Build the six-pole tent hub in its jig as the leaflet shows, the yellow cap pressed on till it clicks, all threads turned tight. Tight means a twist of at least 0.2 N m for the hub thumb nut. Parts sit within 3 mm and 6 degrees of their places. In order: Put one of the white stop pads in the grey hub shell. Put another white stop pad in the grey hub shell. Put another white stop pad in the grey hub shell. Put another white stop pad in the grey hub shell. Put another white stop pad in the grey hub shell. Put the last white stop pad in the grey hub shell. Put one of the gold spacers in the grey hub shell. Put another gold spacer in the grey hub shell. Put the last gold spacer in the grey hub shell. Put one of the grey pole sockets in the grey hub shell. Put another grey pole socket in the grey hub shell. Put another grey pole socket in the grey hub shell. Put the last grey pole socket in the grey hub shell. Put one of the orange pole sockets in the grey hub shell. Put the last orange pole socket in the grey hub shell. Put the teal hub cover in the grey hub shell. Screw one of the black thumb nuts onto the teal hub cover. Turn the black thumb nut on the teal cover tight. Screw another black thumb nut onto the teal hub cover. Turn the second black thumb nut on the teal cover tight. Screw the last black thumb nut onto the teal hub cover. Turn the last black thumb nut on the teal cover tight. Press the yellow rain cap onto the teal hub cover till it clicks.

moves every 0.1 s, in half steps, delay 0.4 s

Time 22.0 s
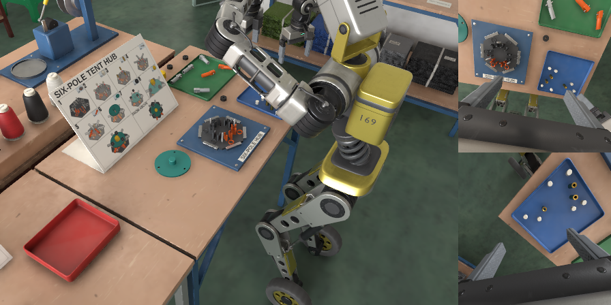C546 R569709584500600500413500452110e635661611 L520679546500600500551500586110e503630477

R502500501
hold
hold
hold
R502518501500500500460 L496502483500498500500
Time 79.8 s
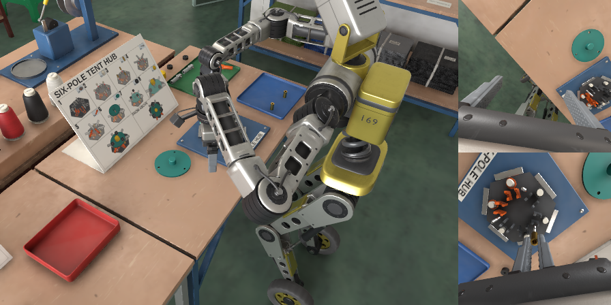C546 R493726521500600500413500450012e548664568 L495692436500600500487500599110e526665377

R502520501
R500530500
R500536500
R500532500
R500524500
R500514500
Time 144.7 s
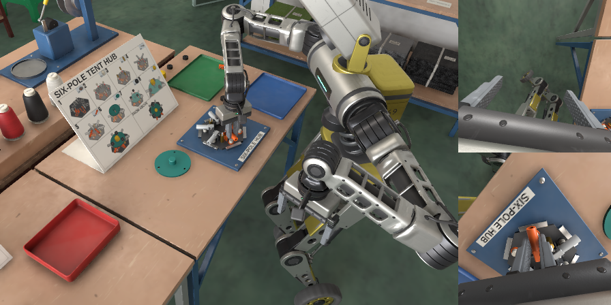C546 R512735501500600500413500450015e512665572 L550692380500600500427500568110e610666355

hold
R500502500
hold
hold
R500500500500500500512
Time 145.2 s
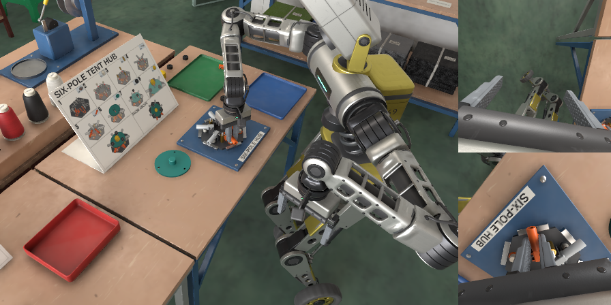C546 R512739501500600499413500450015e512667571 L550692380500600500427500568110e610666355

hold
hold
hold
R500490500
R500474500
R500454511500506500496
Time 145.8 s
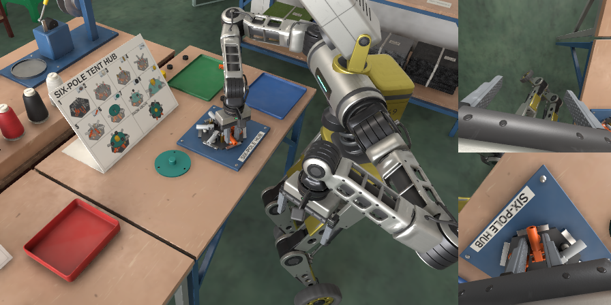C546 R512740501500600499413500450027e512667571 L550692380500600500427500568110e610666355

R499438530500516500500
R499446558500530500500e537468558
R496474585501544498500e556482576
R496494597501554498500
R498500603500556500500
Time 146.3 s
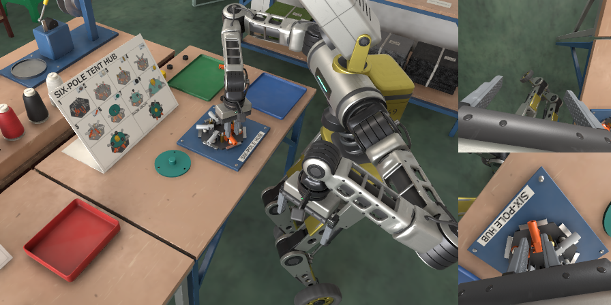C546 R512730504500600499411499455023e514662575 L549692380500600500427500568110e610666355

R497500604502556501500
R495502604503556499500
R496502602501554498500
R496500602500554500500
R496500602502556501500
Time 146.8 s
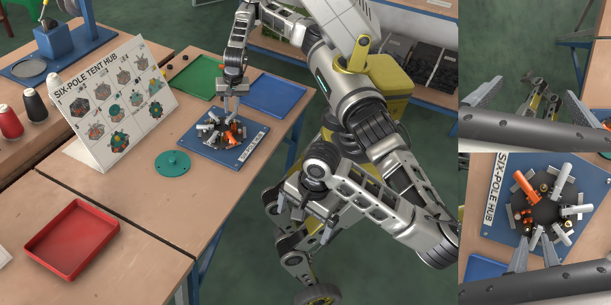C546 R511727530500600499400500502023e535661598 L550692380500600500427500568110e610666355

R495500604503556499500
R495500604503556499500
R496500602502554501500
R496500602500554500500
R496500602500556500500e552510505 Le502500501
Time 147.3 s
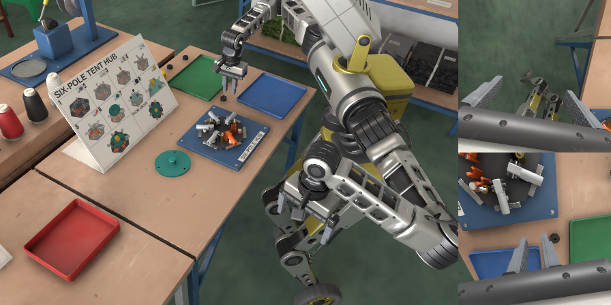C546 R510727558500600499415500553023e560663610 L550692380500600500427500568110e610666355

R496500602502556501500e542510502
R496500602502554501500e532508500
R495500604501554498500e522504500
R496500602501556498500e511502500
R497502600502554501500e504502500
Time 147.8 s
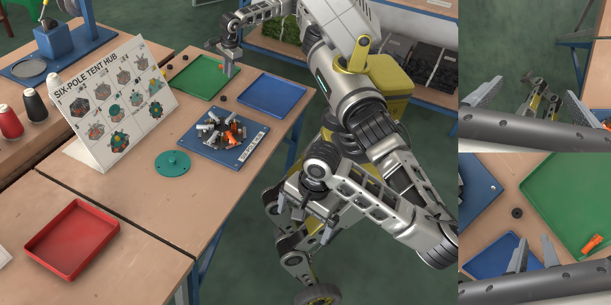C546 R509727586500600500454500589023e576665612 L550692380500600500427500568110e610666355

R497504600502552501500
R495518582502544501500
R496542552502530501500
R498552527500514500500
R500540511500504500500
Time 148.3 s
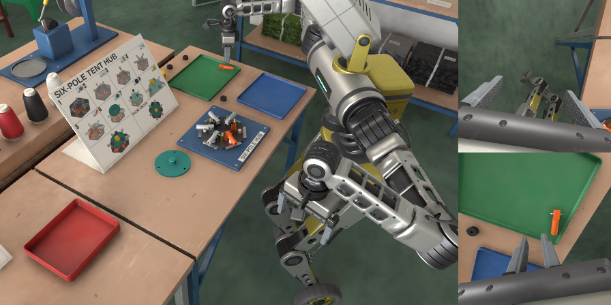C546 R508727614500600499504500600023e579666612 L550692380500600500427500568110e610666355

R499524502
R499510497502500501500
hold
hold
hold
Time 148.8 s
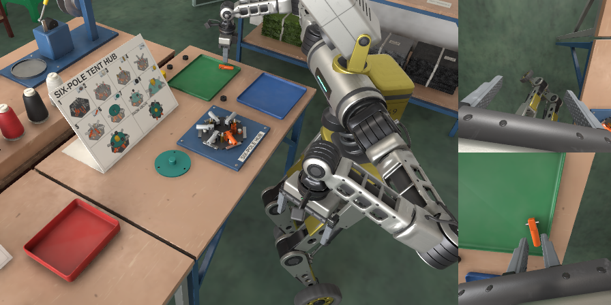C546 R507737622500600499518500598023e576665612 L550692380500600500427500568110e610666355

R505514498500502500500
R510528496500504500500
R510538496
R503538497
R500528500
R499514502
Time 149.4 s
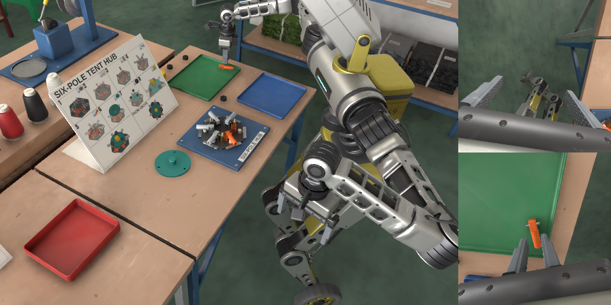C546 R508740621500600500519500598023e577665612 L550692380500600500427500568110e610666355

hold
hold
R500500500500500500477
hold
hold
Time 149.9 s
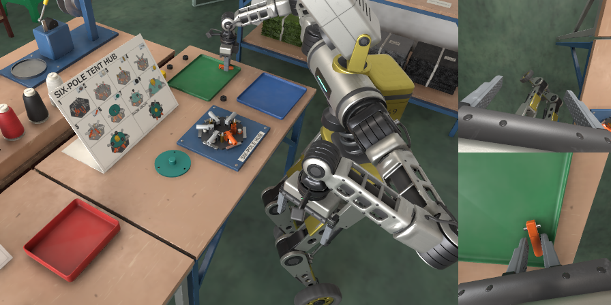C546 R509747621500600500520500598023e575665612 L550692380500600500427500568110e610666355

hold
R500496500
R500482500
R500462500
R501436498e520508499
R500418494
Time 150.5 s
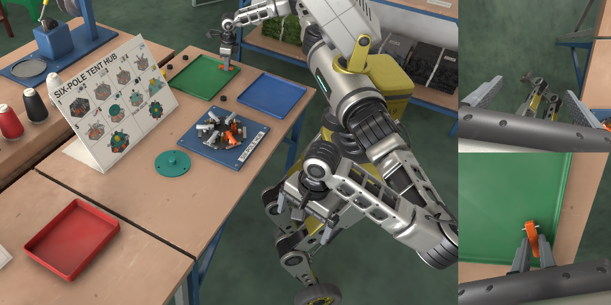C546 R509747621500600500520500598015e575665612 L550692380500600500427500568110e610666355

R500426468
R503446439500498500500
R504470413500494500500
R505490401499494497500
R503500394499494497500e489504500
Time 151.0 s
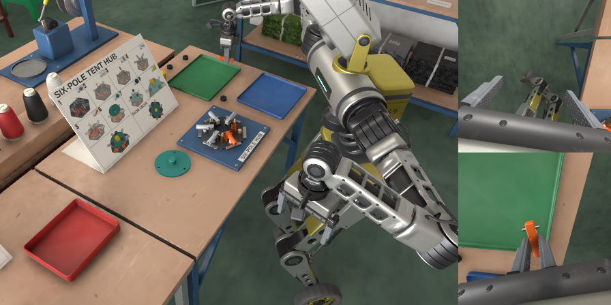C546 R509731620500600500520500598015e580665612 L550691380500600500427500568110e610665355

R503502394498494499500
R503500394498494499500
R503500394498494499500
R503500394500494500500
R505500395500494500500
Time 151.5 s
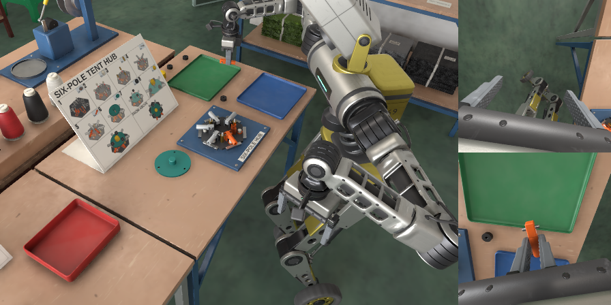C546 R510726594500600501515499599015e579666612 L549692380500600500427500568110e610665355

R505500395498494499500
R503500394497494501500
R505500395498494499500
R507500395500494500500e407488468 Le498500499
R509500396500494500500
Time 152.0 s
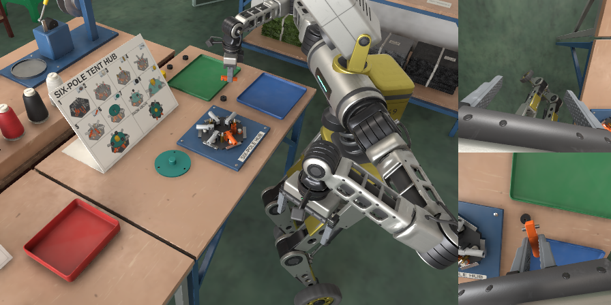C546 R511726565500600501510499600015e564664611 L550692380500600500427500568110e610665355

R511500397
R522500397498496499500
R530502402498494499500
R531520422498494499500
R526538446e451512450
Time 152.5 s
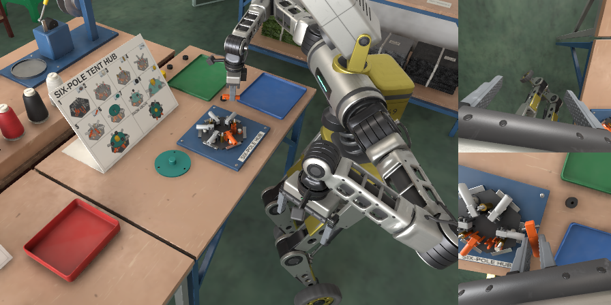C546 R513726536500600501504499600015e538661600 L549692380500600500427500568110e610666355

R514540471
R504530491
R500516500
hold
hold
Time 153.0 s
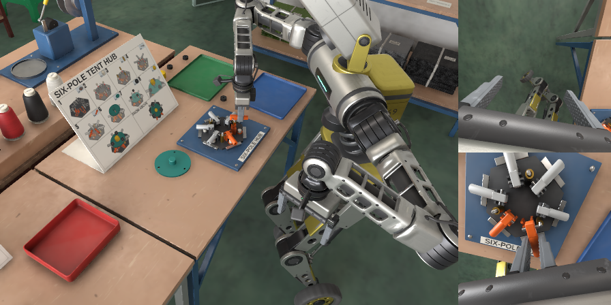C546 R521731516501600500500500600015e522663586 L549692380500600500427500568110e610666355

hold
R500506500
R500512500500498500500
R500516500
R500516500
R500516500
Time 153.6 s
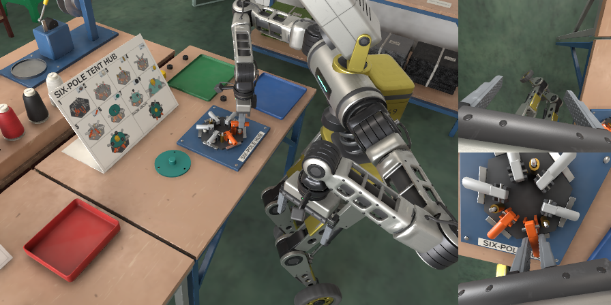C546 R521735515501600500500500600015e522665586 L550692380500600500427500568110e610666355

R500514500
R500508500
hold
hold
R500500500500500500512
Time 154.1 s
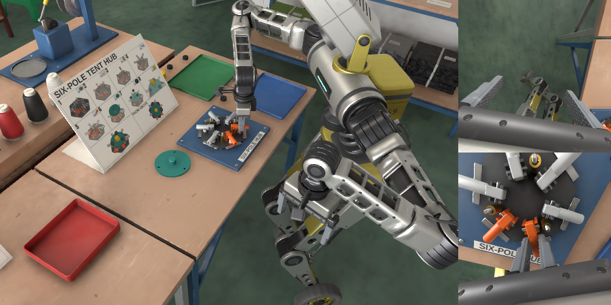C546 R521739515501600500499500600015e521667585 L550692380500600500427500568110e610666355

hold
hold
hold
R500490500
R500472500
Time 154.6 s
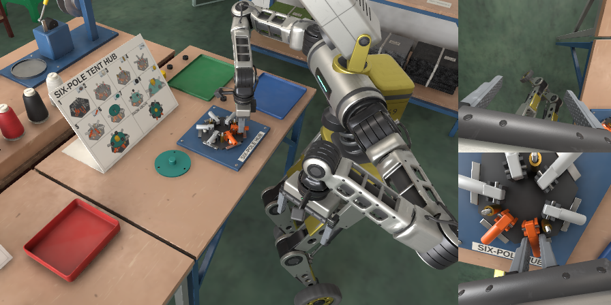C546 R521739515501600500499500600027e521667585 L550692380500600500427500568110e610666355

R490452494500500500513
R471438482
R446448468e476466469
R425474455
R414494446
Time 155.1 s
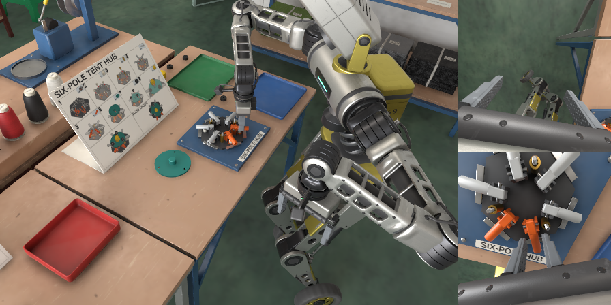C546 R520734515501600500500500600027e521664586 L550692380500600500427500568110e610666355

R408502444
R408502444
R408500444
R408500444
R408502444501500503500
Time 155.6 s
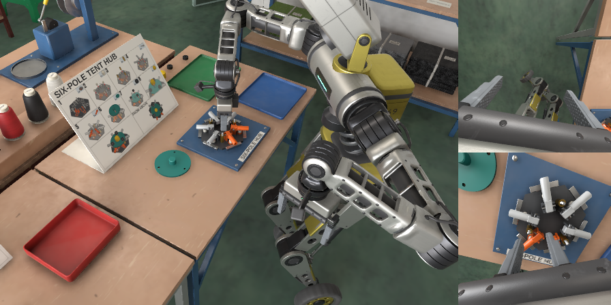C546 R500727502501600500500500600040e512660572 L549692380500600500427500568110e610666355

R408502444
R408502444
R422518454
R448544469
R472554484499500504500
